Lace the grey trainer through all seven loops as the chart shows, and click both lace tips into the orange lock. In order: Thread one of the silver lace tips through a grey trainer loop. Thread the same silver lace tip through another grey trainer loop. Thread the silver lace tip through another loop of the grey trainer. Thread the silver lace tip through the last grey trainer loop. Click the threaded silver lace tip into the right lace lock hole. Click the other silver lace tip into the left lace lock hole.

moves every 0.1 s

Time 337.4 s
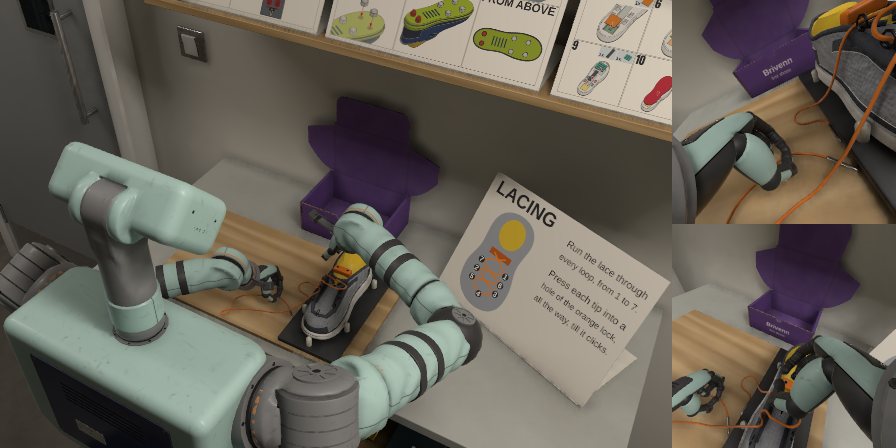C540 R497745508447585508547521586003t515528590i515551592m505536562e546704418 L467784514530595492473500404000t515466591i516457592m505462553e376739471

L491498509
L491499510
L490499511
L489499512500502500500
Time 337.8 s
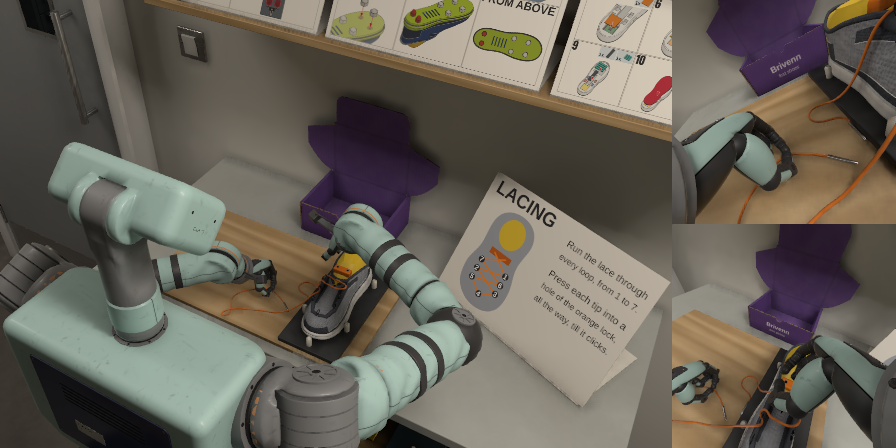C540 R497745507448585508547521586003t515528590i515551592m505536562e546704418 L463784518530595492473500404000t515467591i516457592m505462553e373737472

L489499513500506500500
L489499513500509501500
L489499513500511500500
L490499511500511500500
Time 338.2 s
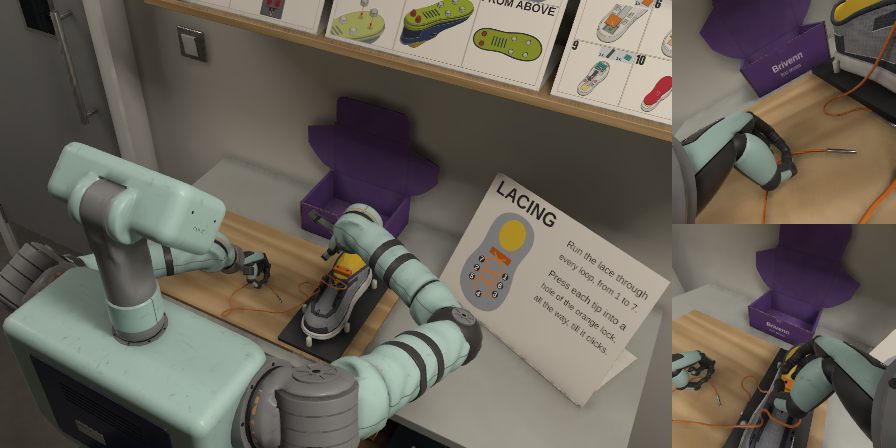C540 R496745507448585508547521586003t515528590i515551592m505536562e546704418 L458784524529595488461500408000t515467591i516457592m505462553e369731477

L492498509500508500500
L496498505500505500500
hold
hold
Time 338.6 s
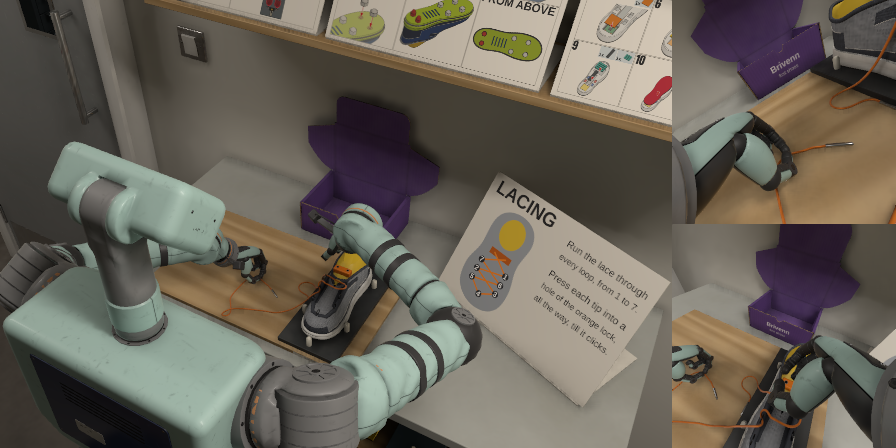C540 R496745508448585508547521586003t515528590i515551592m505536562e546704418 L455784527527595485453500411000t515467591i516457592m505462553e368728479

hold
hold
L500500498
hold
L500500499t501496497i501504496m500500502
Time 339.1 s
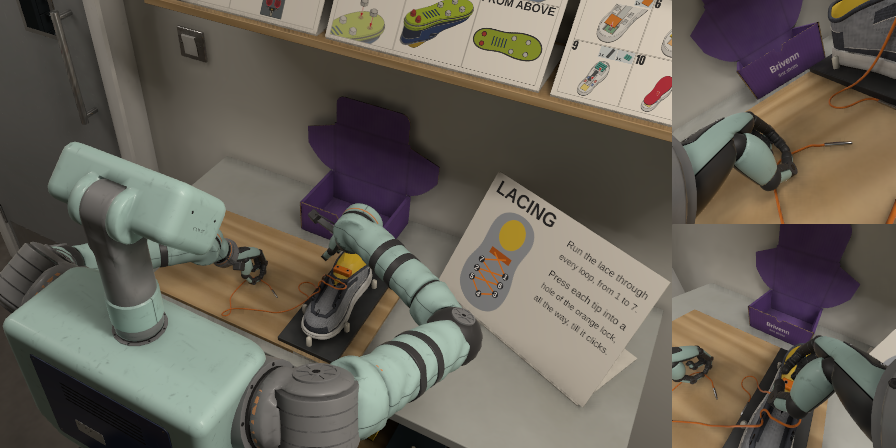C540 R496745508448585508547521586003t515528590i515551592m505536562e546704418 L455785527527595485454500411000t515467591i516457592m505462553e368728479

L500499499t500502499i500496499m500501506
Lt500506500i499492500m500500506
Lt500507501i499491500m500501507
Li499494500
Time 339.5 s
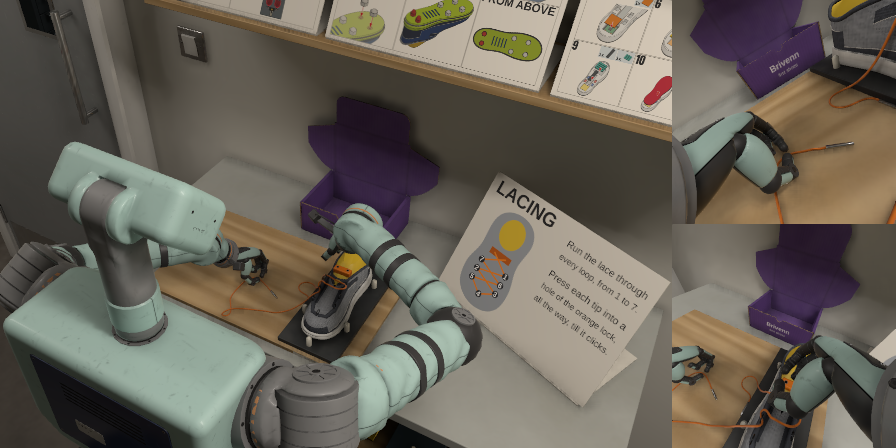C540 R496745508448585508547521586003t515528590i515551592m505536562e546704418 L455785527527595485454500411001t515471590i515450592m505463559e368728479

Lt500502500
Lm500500502
hold
L500495499e500496503
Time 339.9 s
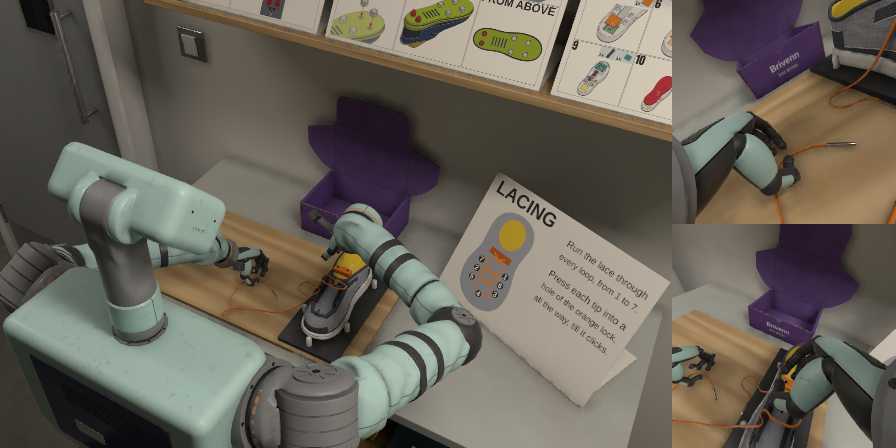C540 R496745508448585508547521586003t515528590i515551592m505536562e546704418 L455785527527595485454500411004t515473590i515448591m506464562e368728479

L500491500e499495504
L500488499e498496503
L500487497e497496502
L501488491500500499500t500497499i500502499m500500499e496497500
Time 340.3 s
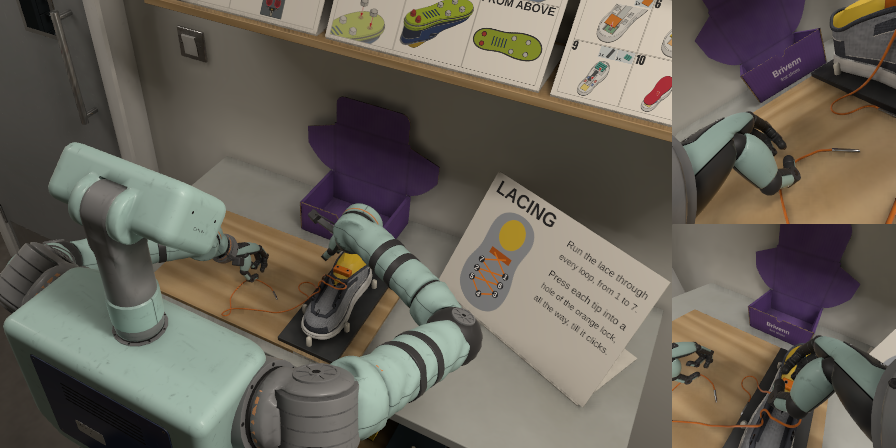C540 R496745508447585508547521586003t515528590i515551592m505536562e546704418 L455781527527595486454500411004t515473590i515448591m506464563e367726480

L502491486500501498500t500499500i500501500
L501493485499501498500t500497499i500502499
L501494486499501498500t501495498i501505498m500500498
L501496491499501499500t501493497i501507497m500500497
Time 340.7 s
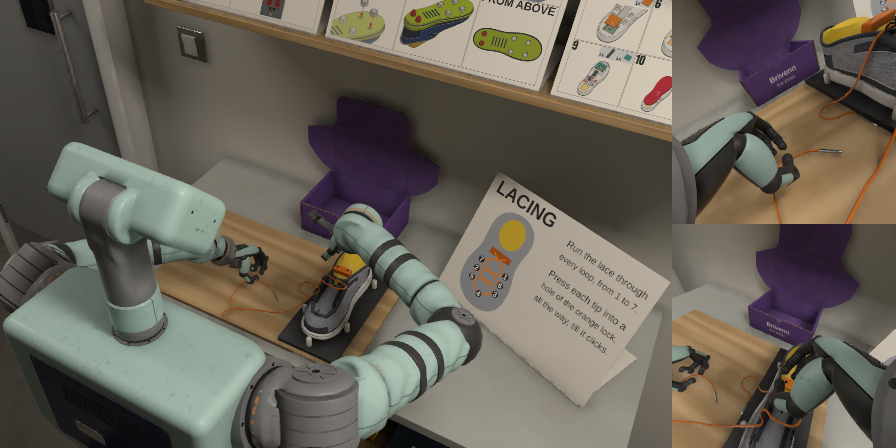C540 R496745507448585508547521586003t515528590i515551592m505536562e546704418 L456778521530594485453501412000t515470589i515450590m506464561e364726479

Lt500502501i500499501m500500501
hold
hold
hold
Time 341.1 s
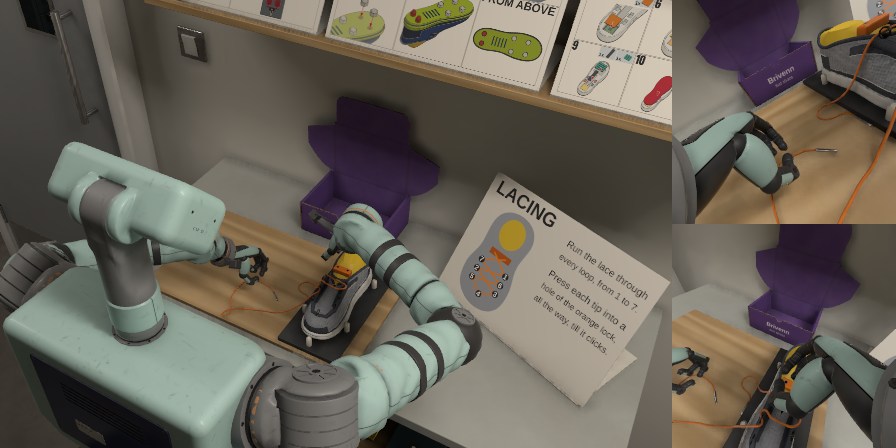C540 R496745508448585508547521586003t515528590i515551592m505536562e546704418 L456778521530594484452500412002t515471590i515450591m506464562e364726479

hold
R498499499 L503498497500507500500
R497499499499500499500 L507498495500513500500
R496499499 L508498495500515500500
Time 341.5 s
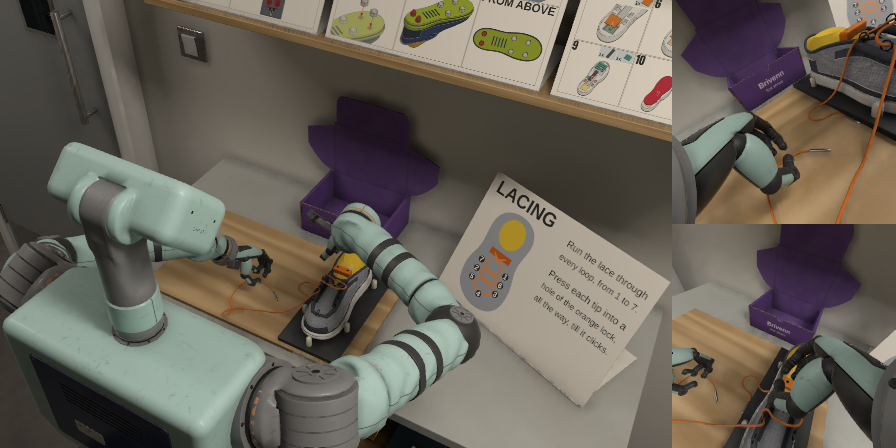C540 R496745508448585507547521586003t515528590i515551592m505536562e545704419 L458778519528594480441500419002t515472590i515449591m506464562e365724481

R496500500499500499500 L507498495500516500500
R496500500 L507498495500516500500
R496500499499500499500 L508497495500515500500
R496500499 L508497495500515500500
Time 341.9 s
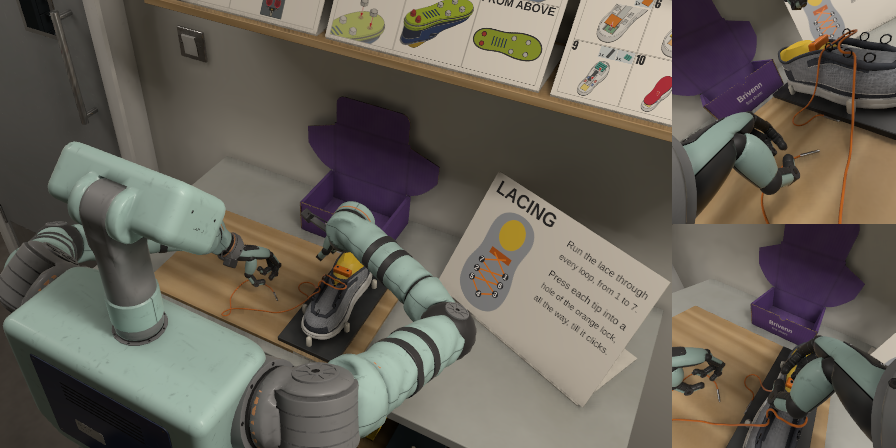C540 R494746508449586506547522585003t515528590i515551592m505536562e544704420 L461777518522594474424500435002t515472590i515449591m506464562e368720485

R495500499499499499500 L508498494500516500500
R492500500498499498500 L509499493500517500500
R490501501498499498500 L510501493500516500500
R489502501498499498500 L508505495500510500500
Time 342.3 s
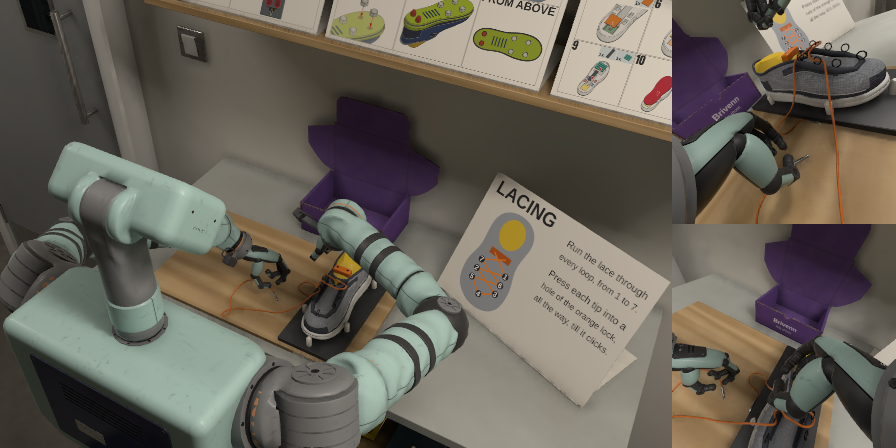C540 R491747509451587503546523586003t515528590i515551592m505536562e541703423 L465778515516594470411500454002t515472590i515449591m506464562e373719488

R489502501498500498500 L504509497
R490501501498500498500 L501511498
R490501500498499498500 L499511498
R492500500499499498500 L499509499
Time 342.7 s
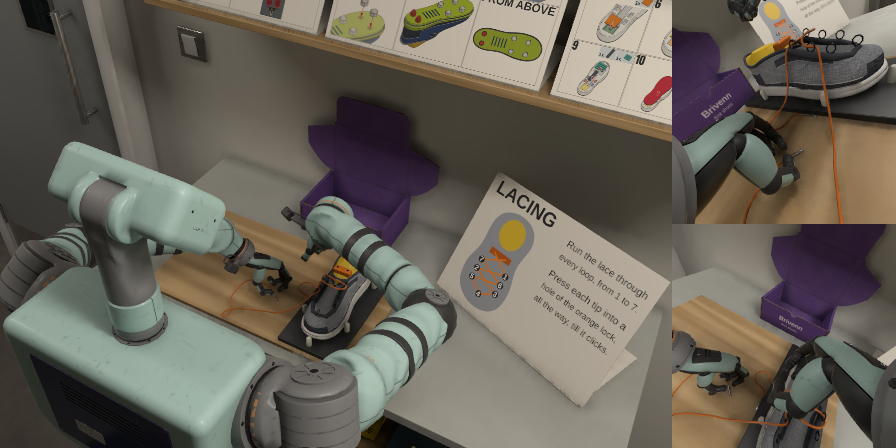C540 R486748509454589500546524585003t515528590i515551592m505536562e537703426 L465783515515594469410500456002t515472590i515449591m506464562e376721486

R494500500 L499507499
R498499499499500499500
L500500499
hold
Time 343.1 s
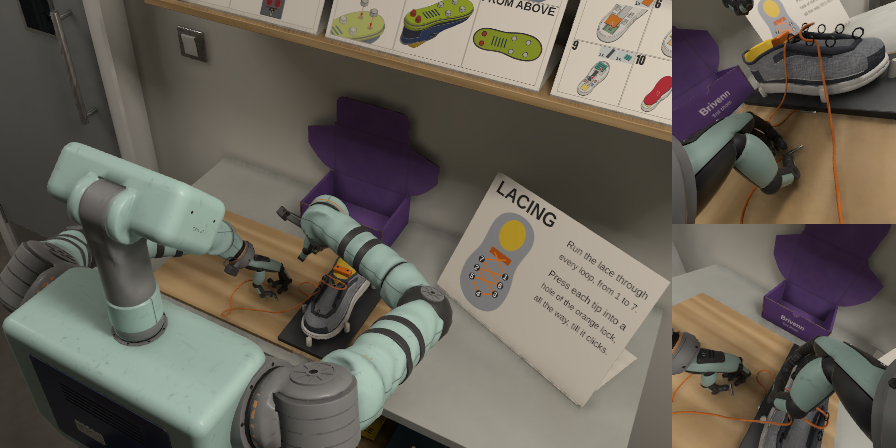C540 R484748509455589498546525585003t515528590i515551592m505536562e535702428 L465785515515594469410500456002t515472590i515449591m506464562e376723486

R500499499 Lt499501501
Lt499498501i500502501
Lt499496501i500504501
Li500505500
